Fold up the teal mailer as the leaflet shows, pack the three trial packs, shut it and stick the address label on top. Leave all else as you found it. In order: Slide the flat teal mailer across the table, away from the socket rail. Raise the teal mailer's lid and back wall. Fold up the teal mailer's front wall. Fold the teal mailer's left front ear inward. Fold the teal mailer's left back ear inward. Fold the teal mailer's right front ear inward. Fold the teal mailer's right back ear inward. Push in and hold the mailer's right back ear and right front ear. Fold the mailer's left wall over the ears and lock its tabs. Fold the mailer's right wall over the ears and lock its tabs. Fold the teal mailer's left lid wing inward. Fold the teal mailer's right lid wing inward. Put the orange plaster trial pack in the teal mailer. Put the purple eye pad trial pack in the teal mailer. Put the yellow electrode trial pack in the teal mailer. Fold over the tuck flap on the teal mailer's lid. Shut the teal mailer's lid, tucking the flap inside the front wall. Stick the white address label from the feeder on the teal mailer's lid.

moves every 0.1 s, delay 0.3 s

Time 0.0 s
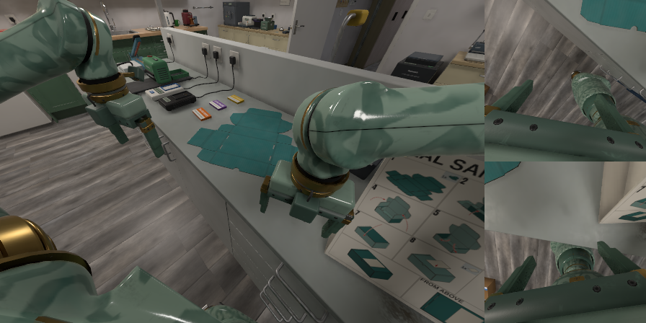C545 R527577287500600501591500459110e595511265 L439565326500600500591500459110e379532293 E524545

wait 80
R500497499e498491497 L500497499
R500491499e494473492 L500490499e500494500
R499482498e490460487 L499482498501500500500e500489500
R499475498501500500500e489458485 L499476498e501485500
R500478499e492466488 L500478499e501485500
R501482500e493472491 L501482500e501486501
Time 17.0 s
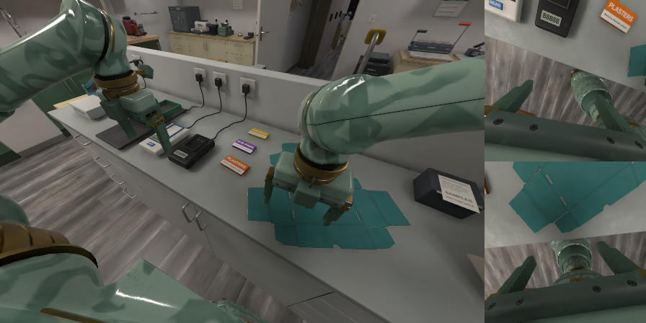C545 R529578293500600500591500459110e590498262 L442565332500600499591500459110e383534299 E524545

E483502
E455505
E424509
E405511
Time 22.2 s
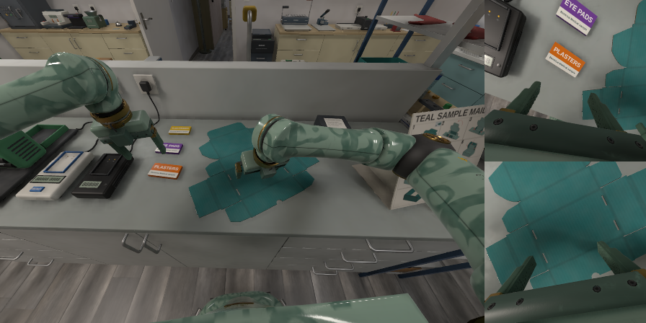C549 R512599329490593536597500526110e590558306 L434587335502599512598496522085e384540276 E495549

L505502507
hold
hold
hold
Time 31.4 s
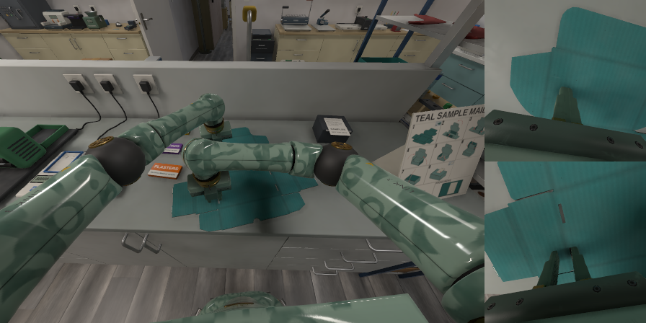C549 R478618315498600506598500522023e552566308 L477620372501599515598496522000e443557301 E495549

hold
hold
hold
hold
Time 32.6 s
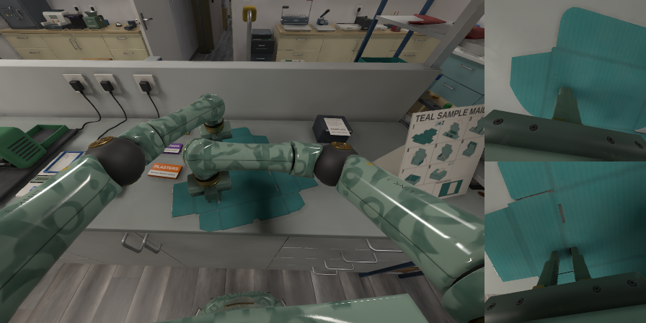C549 R478618315498600506598500522023e552566308 L477620372501599515598496522000e443557301 E495549

R552485510525499505500 L455488495495499501500
R551488510526499506517e559505492 L454492495495499501500
R544498509526499506500 L460502496495499501500
R536509507524499505518 L469513497495499501500
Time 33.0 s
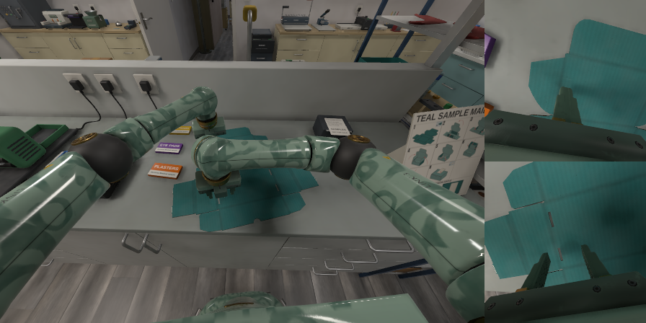C549 R487612317494598521597501523060e563562310 L469615371500599513598497522000e435554301 E495549

R522515505517500503500 L483518498496499501500
R510516502510500502500 L493516498497499501500
R502514500 L498511499
R500510499 L499506499500500501500
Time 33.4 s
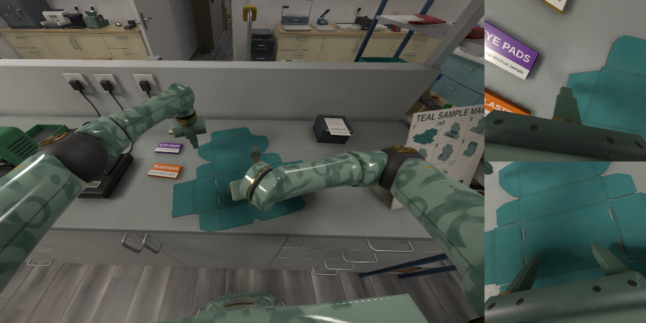C549 R507612322485580558597501524095e587569303 L451616369498600505597500524000e427555299 E495549

R500508500 L500504499
R500508499 L500504500
L500503500
hold
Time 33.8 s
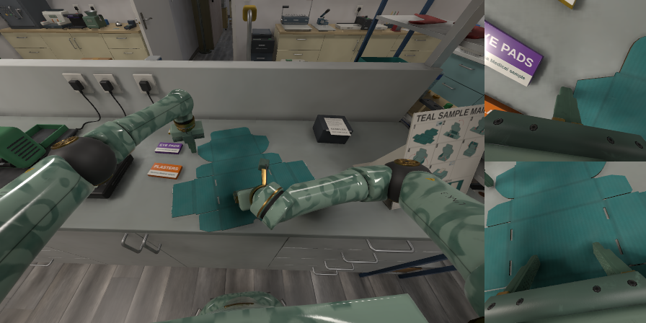C549 R508616322484577562597500524095e589572301 L450620369497600503597502524000e429556299 E495549

hold
R501510499 L502502501501500500500
R501512499 L504501502
L507501502501500500500
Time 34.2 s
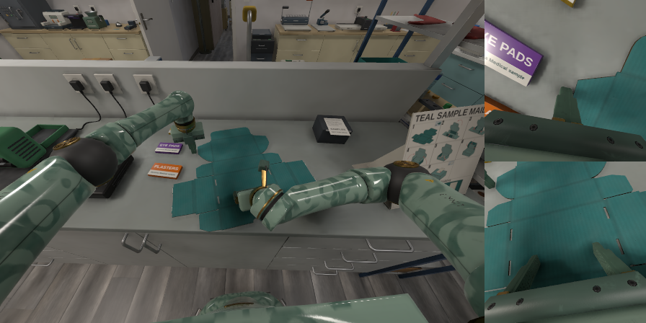C549 R508617323483576563597501524094e589573301 L450621369497600503597502524000e429556300 E495549

L509501503501500500500
L507501502
hold
L505501502
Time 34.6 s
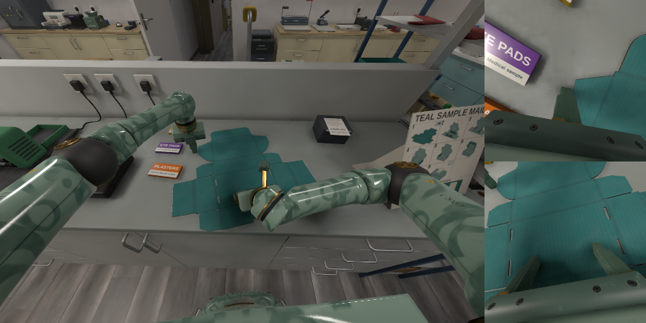C549 R508617323483575564597501524094e589573301 L452621370497600505597502524000e430556300 E495549

hold
hold
hold
L504500501
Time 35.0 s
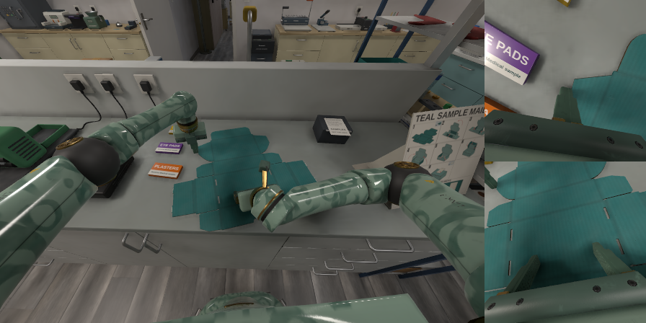C549 R508617323483575564597501524094e589573301 L452621370496600505597503524000e431556300 E495549

L504497501
L504493501
L505489501
L507486502499500499500
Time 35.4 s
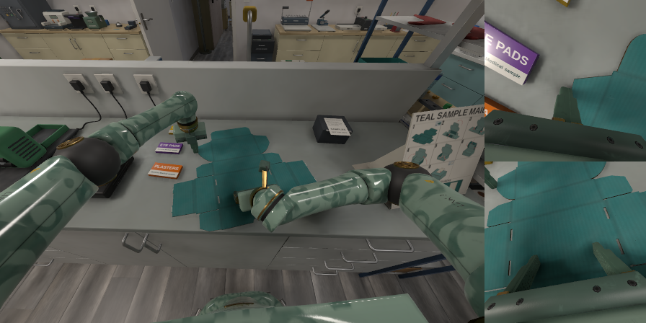C549 R508617323483575564597501524094e589573301 L452621370496600505597503524000e431556300 E495549

L509484502
L512483503
L514484503501500498500
L514486503
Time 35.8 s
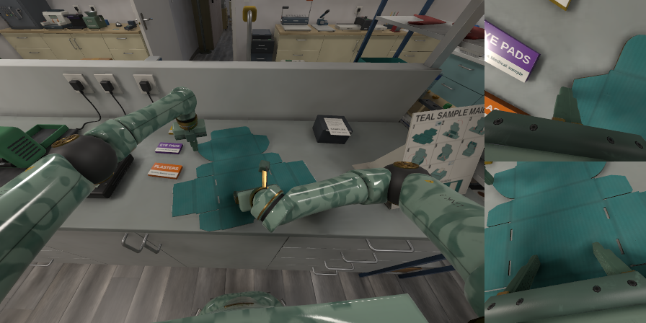C549 R508617323484575564597501524094e589573301 L453617370496600504597503524000e431555300 E495549

L504488501499500499500
L492491498498501497500
L488497498503500486500
L490505499508500473532
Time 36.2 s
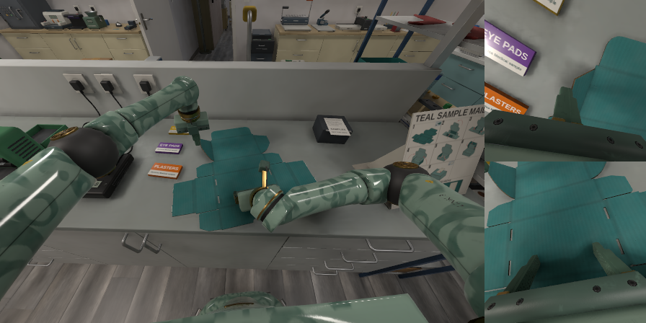C549 R508617323484575564597501524094e589573301 L457610371497600505597502525000e433551301 E495549

L495510500511500467500e444527475
L501511502512499466540
L508511503512498465520
L512510504512497468506
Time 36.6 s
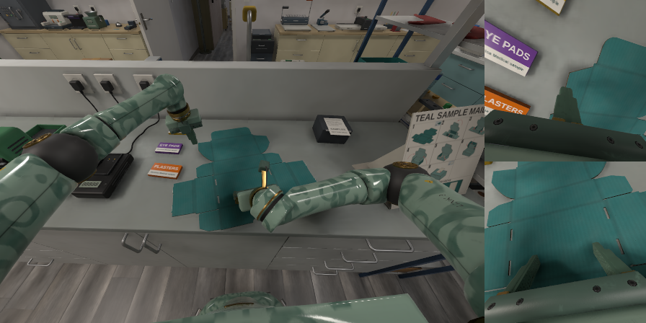C549 R508617323484575564597501524094e589573301 L454609370517598509595481524000e419555298 E495549

L516505506509497480500
L519500506506497493487
L518500507504497503500
L513504506503498507478
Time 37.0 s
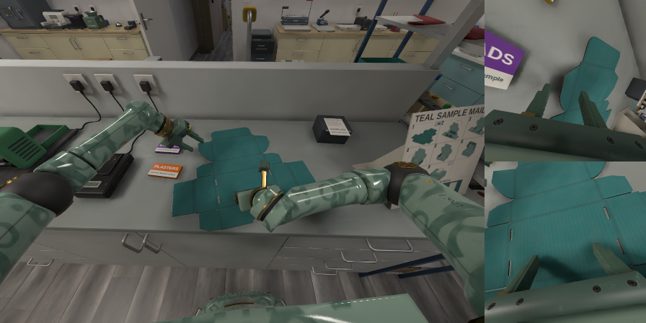C549 R508617323484575564597501524094e589573301 L456614371559576526574436519049e406569287 E495549

L507503505502499506500
hold
hold
L500501501500500500486
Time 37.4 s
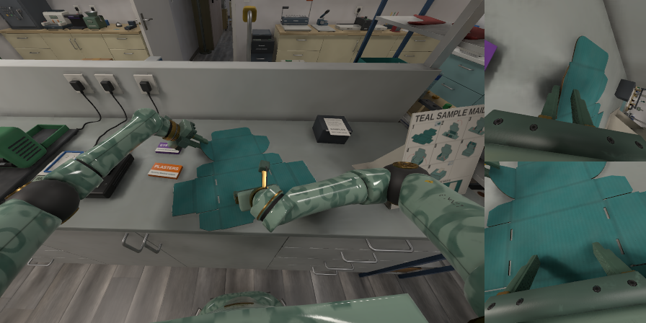C549 R508617323484575564597501524094e589573301 L463614373559574534574434516014e408571287 E495549

L500500501
hold
hold
hold
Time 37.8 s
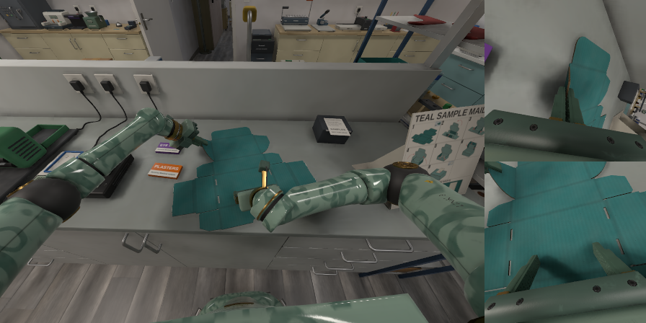C549 R508617323484575564597501524094e589573301 L463615374557575534575436516002e408571287 E495549

hold
hold
hold
L500495499507501495508
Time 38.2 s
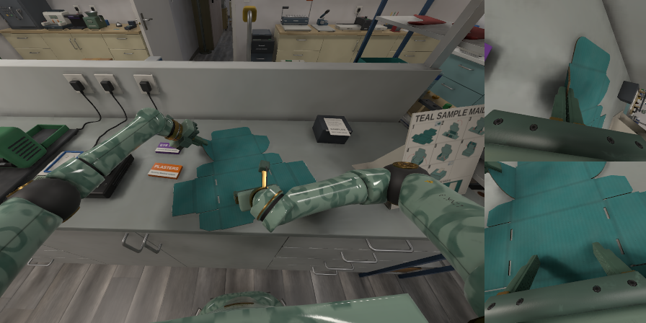C549 R508617323484575564597501524094e589573301 L463614374557575535575436516002e408571287 E495549

L499488496515503489500
L499481492521505485500
L500475490525508484500
L501473487528511484500
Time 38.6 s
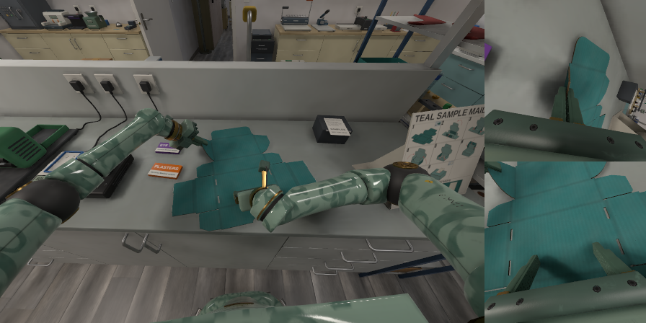C549 R508617323484575564597501524094e589573301 L463614374559572537573433514002e406572285 E495549

L501473485530514484500
L502475483528519487508
L503478481526522491500
L504482483522520495500
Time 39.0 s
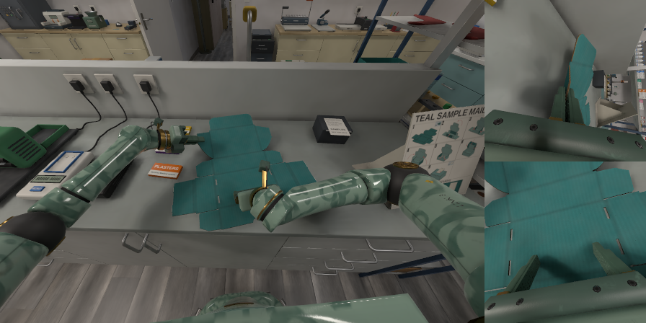C549 R508617323484575564597501524094e589573301 L463604369576541550557420479003e400583273 E495549

L504487485518518498500
L504490487515516500500
L504491486515515502500
L506489477519514511500
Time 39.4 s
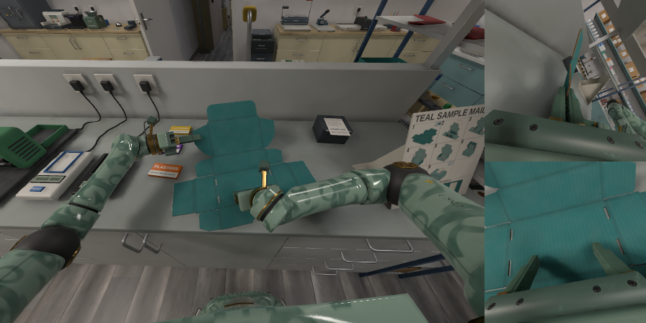C549 R508617323484575564597501524094e589573300 L464595362592512536534430437003e405590270 E495549

L508488469522511521500
L508491469520508522500
L507496475516506519500
L506498479513505518500
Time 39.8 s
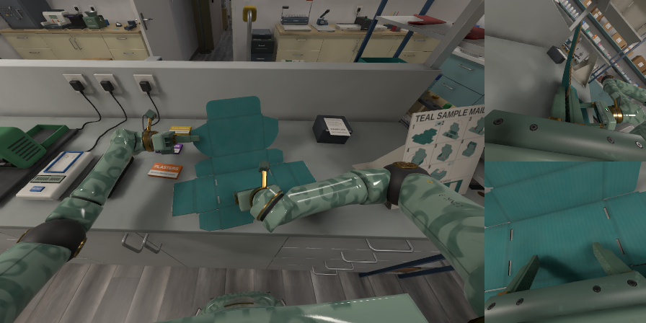C549 R508617323484575564597501524094e589573300 L465590355597512519522452415003e406588273 E495549

L506500479512504518500
L506501479512502517500
L505503479512501517500
L505504479512501518500
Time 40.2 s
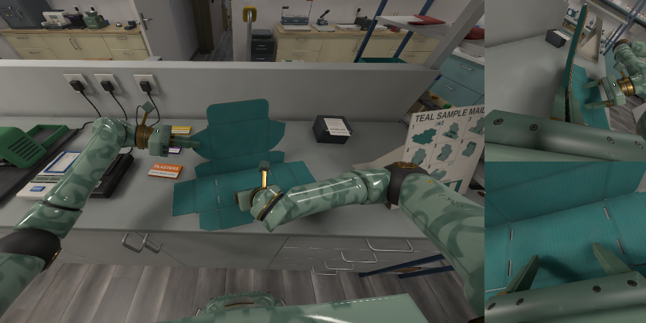C549 R508617323484575564597501524094e589573301 L468587344591537518525484405003e398586268 E495549

L505505479513500518500
L506508476516498520500
L507512472519496522500
L507514473520496520500
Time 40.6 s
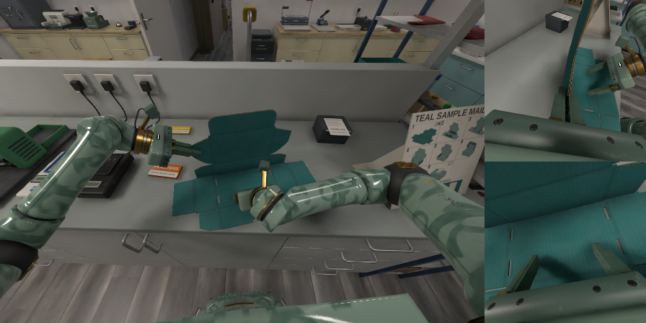C549 R508617323484575564597501524094e589573301 L470587335579555527525510404003e392584263 E495549

L506513477518496515500
L504508487510498508500
L502502498501501501500
L499495513488504492500
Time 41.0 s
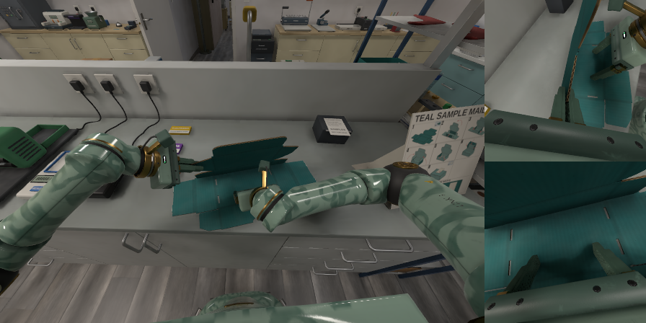C549 R508617323484575564597501524094e589573301 L472591324558566548523544413003e388585257 E495549

L497489525478506484500e498484520
L496489529477505481500
L495493527480504481500
L495495525482503481500
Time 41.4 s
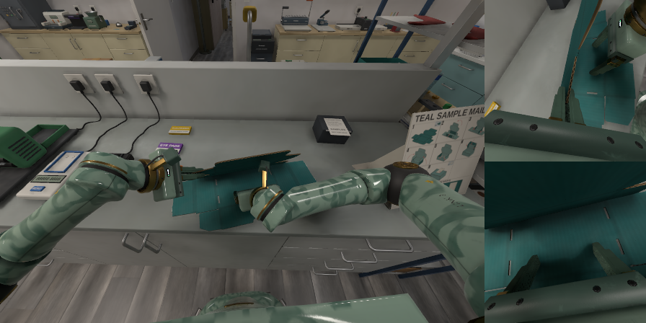C549 R508617323484575564597501524094e589573301 L472592322556565551521548415003e388585256 E495549

L495495526483502480500
L495497526483500479500
L495499526483499479500
L494501526483498479500
